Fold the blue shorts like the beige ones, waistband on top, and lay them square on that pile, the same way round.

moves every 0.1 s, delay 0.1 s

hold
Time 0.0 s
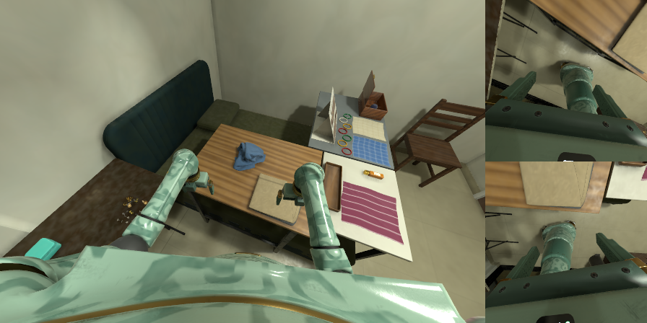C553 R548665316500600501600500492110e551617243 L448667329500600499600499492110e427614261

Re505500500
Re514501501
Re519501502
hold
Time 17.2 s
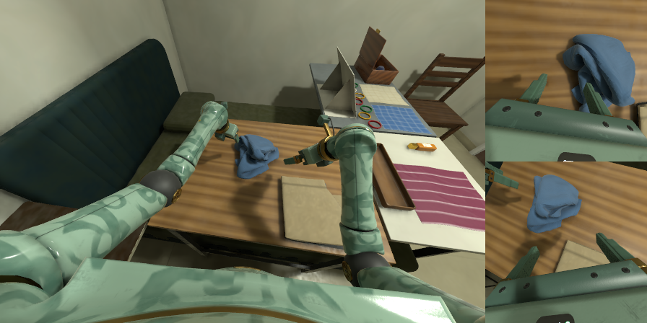C553 R547615341474582551589500546110e566612254 L481636382516590539592500461071e446591293

Re499515512 Le501519503
Re500516513 Le502521503
Re500517514 Le503522504
Re501516515 Le503521505
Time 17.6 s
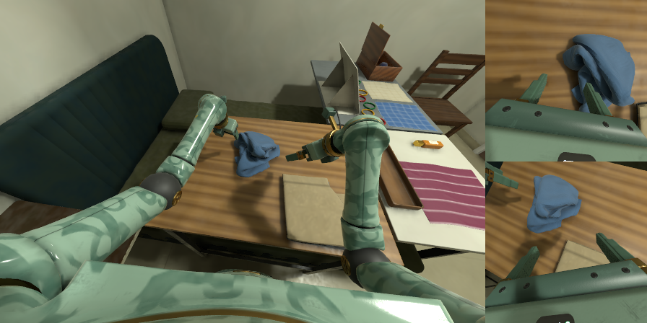C553 R547607339474582551589500546110e566611257 L481628380516590540592500461071e447592292

Re502515515 Le503520505
Re503513514 L500500500e504518505
Re504511513 Le504515505
R500500500e505509510 Le503513504
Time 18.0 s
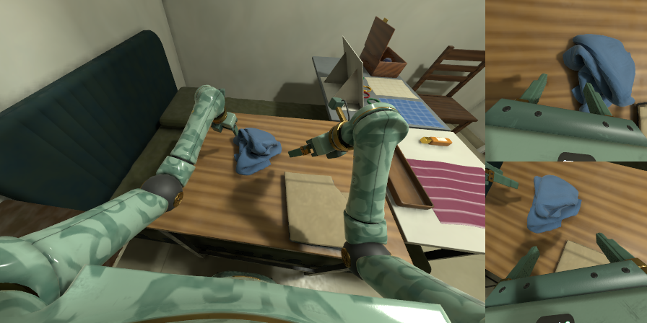C553 R547600336474582551589500546110e566608260 L481621378516590539592500461071e448591291

Re505507507 L500500499e503510503
R500500500 L500501499e502506502
hold
hold
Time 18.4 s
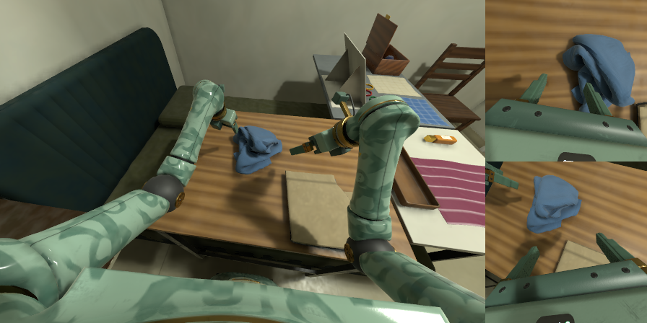C553 R547596335474582551589500546110e568607262 L481617376516590540592500461071e449592291

hold
L500502498500503500500
L500503496500506500500
L501504494500509499500
L501506493500512499497
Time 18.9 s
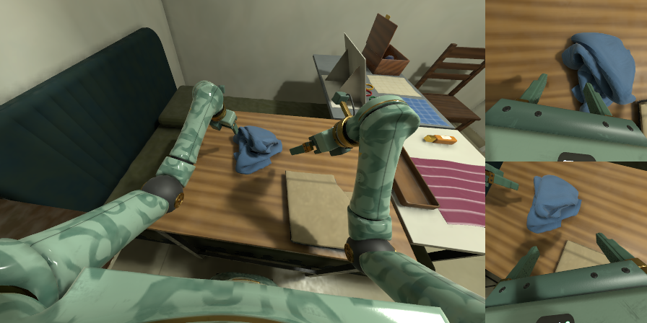C553 R547596335474582551589500546110e568607262 L481618376518590539590500457071e448593290

L501506492500514500500
L501507492500515500500
L502508491501515499500
L502508491501515499497
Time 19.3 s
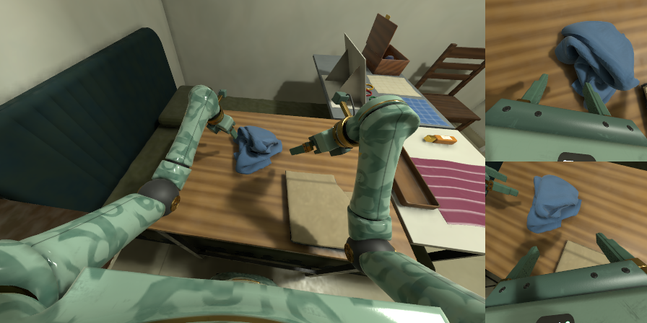C553 R547596335474582550589500546110e568607262 L481620373526590535580500440068e445595289

L501507491500515499500
L501507491500515499500
L501507491500515499500
L501507491500516500497
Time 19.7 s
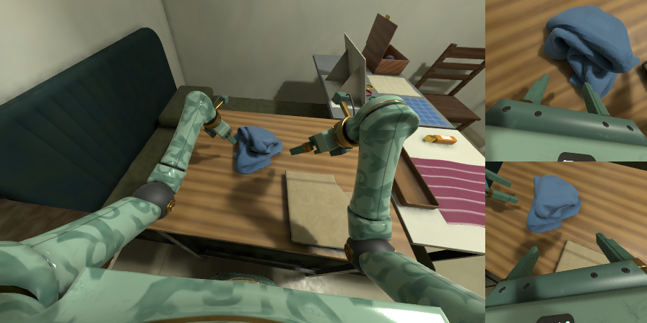C553 R547596335474582550589500546110e568607262 L482624368535589528563499422065e441597287

L500507491501516500500
L500507491501515499500
L501506491500514499500
L501506492500513499500
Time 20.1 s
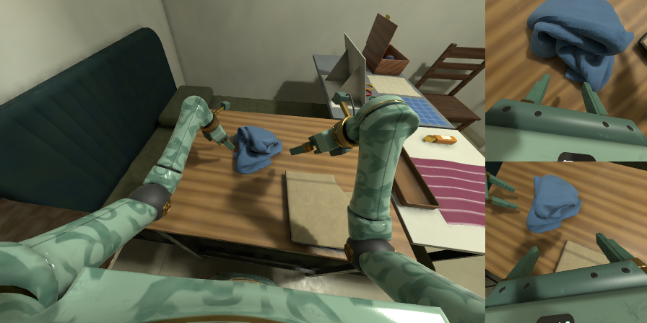C553 R547596335474582550589500546110e568607262 L482627365541589521546500411062e439597287

L501504494500510500500
L500503495500507500500
L500501497500504500500
hold
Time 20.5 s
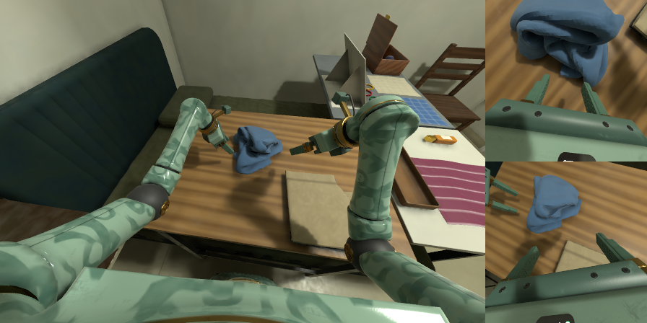C553 R547596335474582550589500546110e568607262 L483629362544589514531500405062e438597287

hold
L500500500499497500497
L499500500498494500500
L499500499496491500500
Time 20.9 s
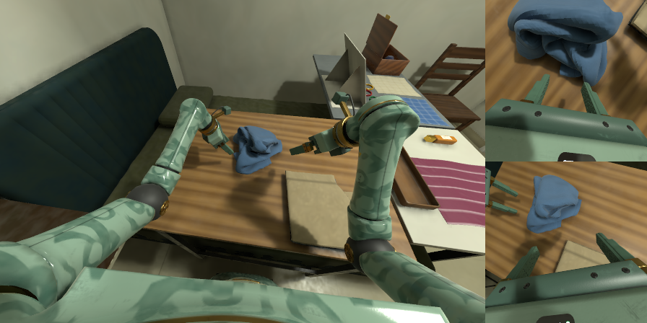C553 R547596335474582550589500546110e568607262 L483629362544589514531499405059e438597287

L500501499495489501494
L500502500495488501500
L500502500494487501497
L500503499494486501500
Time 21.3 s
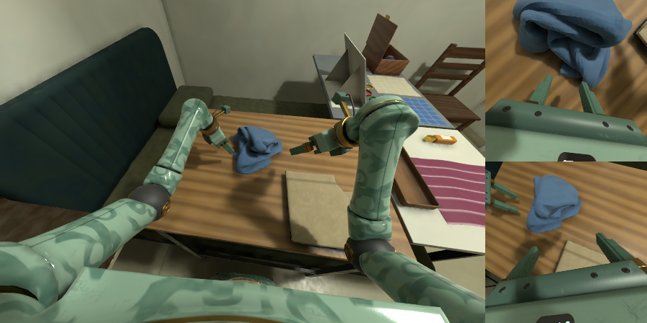C553 R547596335474582550589500546110e568607262 L482630362541590514546493411053e439597287

L500504499494485501497
L500505499494486501500
L500505499494486501497
L500506499494486501500
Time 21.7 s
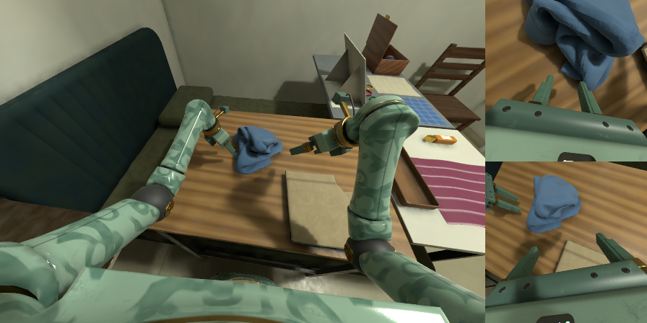C553 R547596335474582550589500546110e568607262 L482632362537592514563486424047e441597287

L501507499494486501497
L501507499494486501500
L501507499495486501500
L502509500496489501500
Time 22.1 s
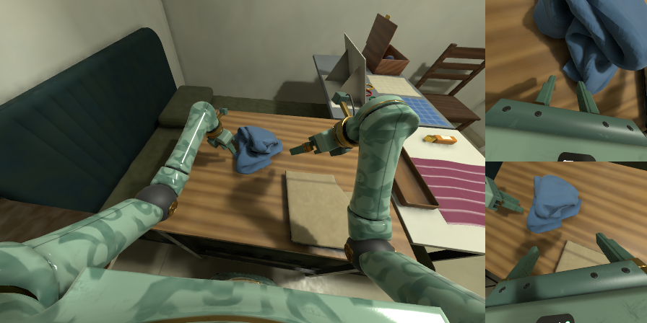C553 R547596335474582550589500546110e568607262 L483635362533594513578481440041e444597287

L504512500497492500497
L507516501498496500500
L509520502
L509518502
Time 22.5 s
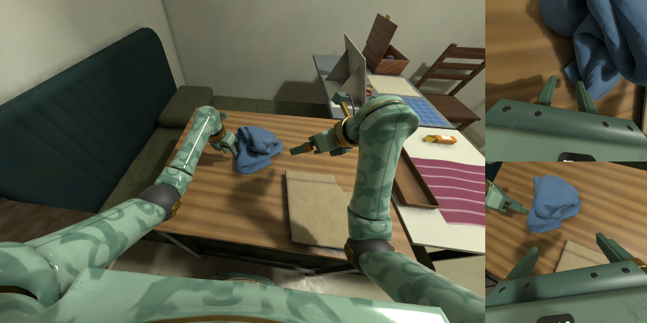C553 R547596335474582550589500546110e568607262 L485640362530595512585479452038e446596287

L507514501
L504507500
hold
hold
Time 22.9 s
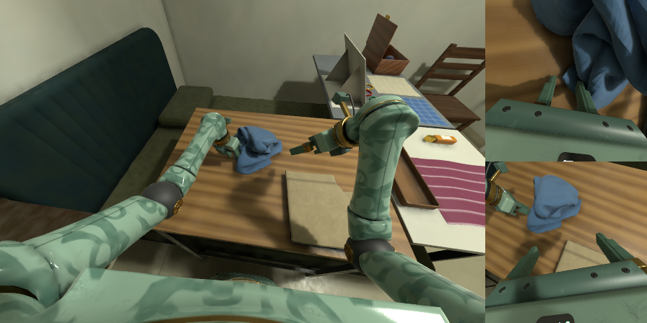C553 R547596335474582551589500546110e568607262 L487646363530595512585479451038e447595288

L500503500
L501505500500500500492
L502506499
L503506498500500499492
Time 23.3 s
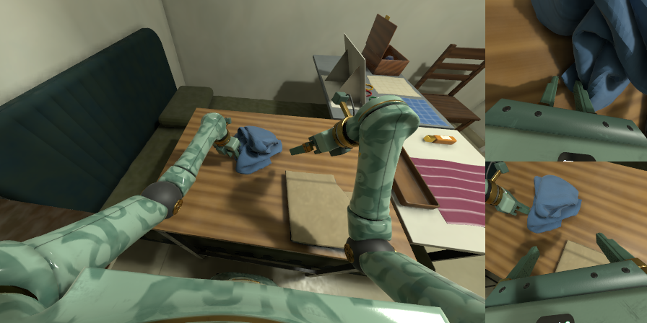C552 R547596335474582551589500546110e568607263 L487646363529595512585480451030e447595288

L505506498
L505505497499500499490
L507506497499500499490
L506505497499500499494
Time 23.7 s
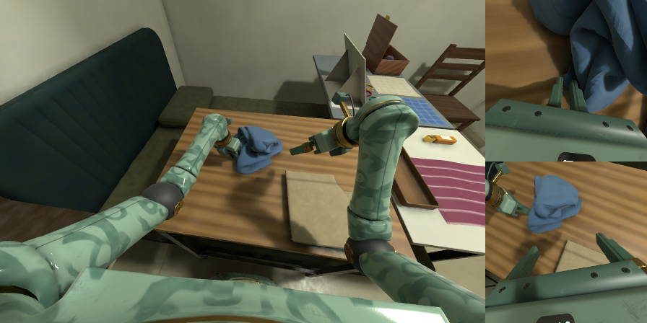C553 R547596335474582551589500546110e568607262 L488647363529595513585481452014e448596288

L507505496
L507505496499500498495
L507506496
L507505496
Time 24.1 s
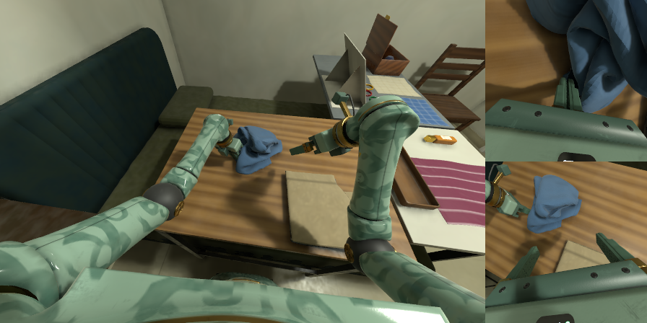C553 R547596335474582551589500546110e568607262 L489647362529595513585480452002e448596287

hold
hold
hold
L501501496
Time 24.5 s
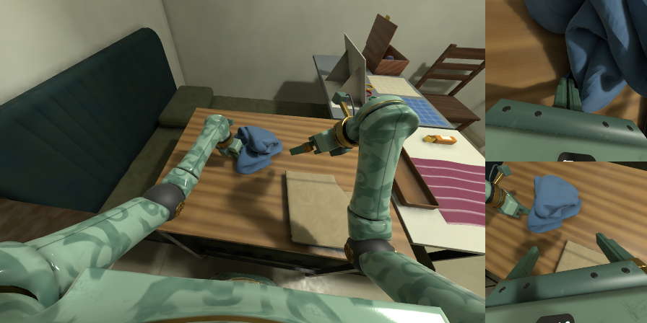C553 R547596335474582551589500546110e568607262 L490647362529595513585480452002e449596287

L498496495
L490488495501500500500
L485480496503500501500
L483478496506500503500
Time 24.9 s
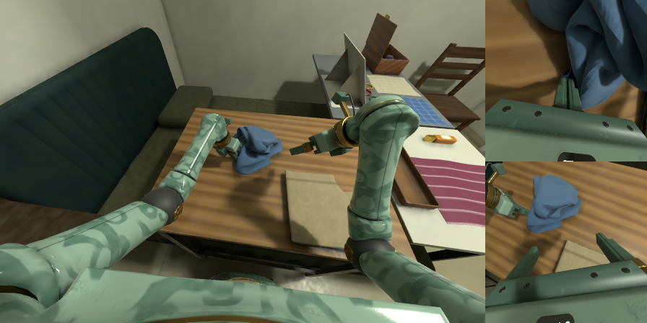C553 R547596335474582550589500546110e568607262 L487644360530594513585480452002e447598285

L484477496510499504500
L484477496512499505500
L485477495513499505500
L488481496510500504500
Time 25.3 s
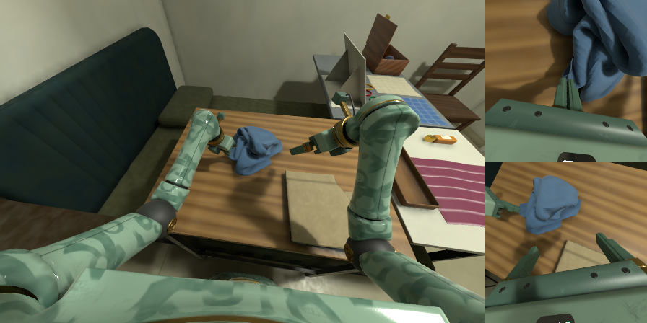C553 R547596335474582550589500546110e568607262 L481634358524593528587492451002e443603279

L492487497507500503500
L496494498
L498498499
hold
